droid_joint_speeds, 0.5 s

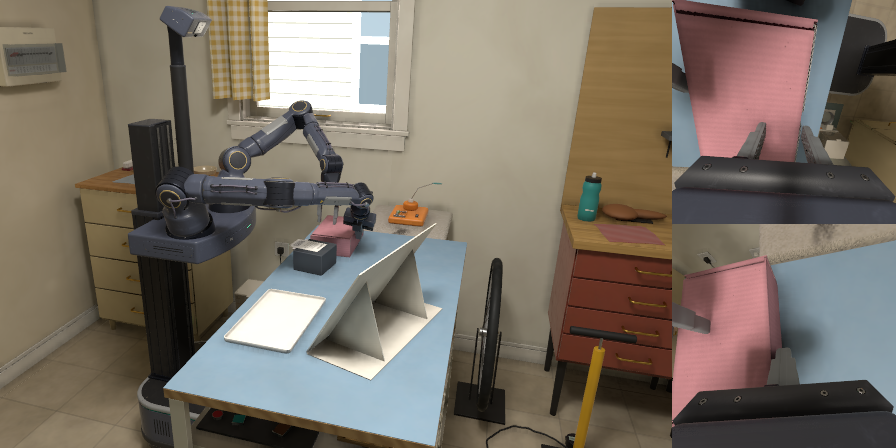R joints -6 91 55 43 -49 65 -50, 574 173 58, -14 50 -86, 99 3 -14, 0. L joints 38 48 50 107 -64 65 -42, 435 222 87, -7 0 -100, -100 -4 7, 50. Torso joints 563. Base. Camera 1003 -1628 776, -26 90 -34, 96 28 1

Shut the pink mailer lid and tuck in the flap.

[0.00, 0.00, 0.00, 0.00, 0.00, 0.00, 0.00, 1.00, 0.00, 0.02, -0.02, 0.00, -0.02, -0.02, 0.01, 0.54, 0.000, 0.000, 0.000, 0.000]
